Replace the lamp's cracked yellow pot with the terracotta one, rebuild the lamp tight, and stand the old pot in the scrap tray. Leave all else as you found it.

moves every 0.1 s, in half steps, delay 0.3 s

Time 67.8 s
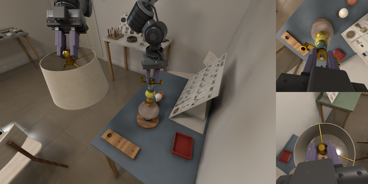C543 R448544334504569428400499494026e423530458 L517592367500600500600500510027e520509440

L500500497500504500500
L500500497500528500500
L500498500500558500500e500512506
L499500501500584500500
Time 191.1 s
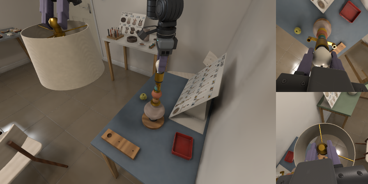C543 R448523334504569428400499494026e423509458 L525573366500600500479500402043e537514454

L500500500500610500500
L500500500500608500500
L500500500500608500500
L500500500500610500500
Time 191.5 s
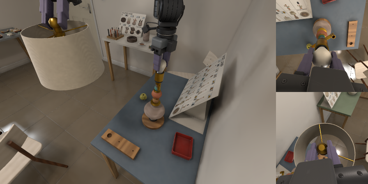C543 R448523334504569428400499494026e423509458 L525573366500600500413500452043e539516456

L500500500499610501500
L500500500499610501500
L500500500500610500500
L500500500500608500500e515478475
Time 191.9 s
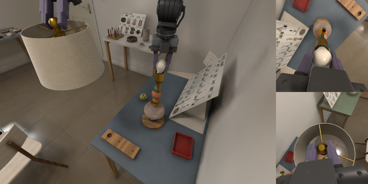C543 R448523334504569428400499494026e423509458 L525573366499600500406499533043e541515455

L500500500500608500500
L500500500500610500500
L500500500500610500500
L500500500500608500500
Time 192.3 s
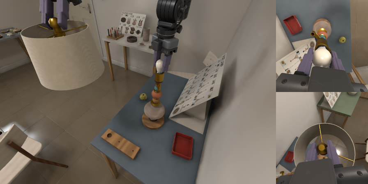C543 R448523334504569428400499494026e423509458 L525573366499600500461499592043e544511450

L500500500500608500500
L500500500500594500500
L500500500500576500500
L500500500499566499500
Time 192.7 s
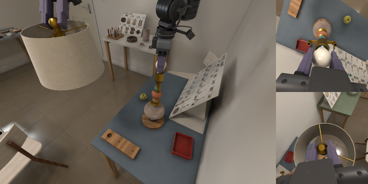C543 R448523334504569428400499494026e423509458 L525573366499600501543500590043e548503444

L500500500500560500500
L500500500500558500500
L500500500500558500500
L500500500500560500500
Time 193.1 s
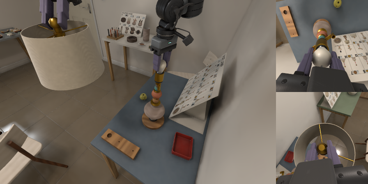C543 R448523334504569428400499494026e423509458 L525573366500600501588500547043e550498440

L500500500499560501500
L501500501499562501500
L500500500500562500500
L500500500501544499500
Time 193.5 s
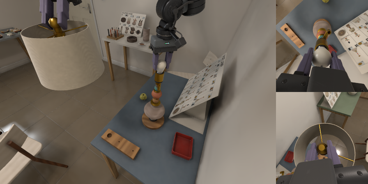C543 R448523334504569428400499494026e423509458 L525573366500600501600500506044e550495438

L500500500500522500500
hold
hold
hold
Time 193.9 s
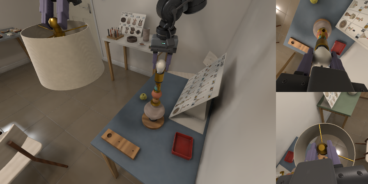C543 R448523334504569428400499494026e423509458 L525573366500600501598500478043e550493437

L501500501500504500537
hold
hold
hold
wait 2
